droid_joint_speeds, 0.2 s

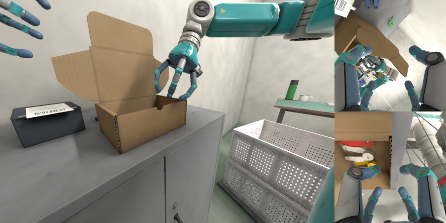R joints 67 89 -56 122 -58 69 86, 368 -258 1015, -4 49 -87, -75 56 35, 50, tips 0 -32 123, 31 0 123, 0 32 123, -31 0 123. L joints 84 43 -55 87 -60 49 56, 517 -25 1147, 6 -90 -44, 100 7 1, 89, tips 0 51 123, 51 0 123, 0 -51 123, -51 0 123. Torso joints 417. Base. Head -40 17. Camera 149 -60 1055, 73 -62 -30, -65 -76 0

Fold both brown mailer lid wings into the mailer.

[0.00, 0.00, 0.00, 0.00, 0.00, 0.00, 0.01, 0.60, 0.000, 0.000, 0.000, 0.000, 0.000, 0.000, 0.000, 0.000, 0.000, 0.000, 0.000, 0.000, 0.10, -0.19, -0.09, -0.10, -0.10, -0.16, 0.14, 0.29, 0.000, 0.000, 0.000, 0.000, 0.000, 0.000, 0.000, 0.000, 0.000, 0.000, 0.000, 0.000, 0.000, 0.000, 0.000, 0.00, 0.00, 0.00]
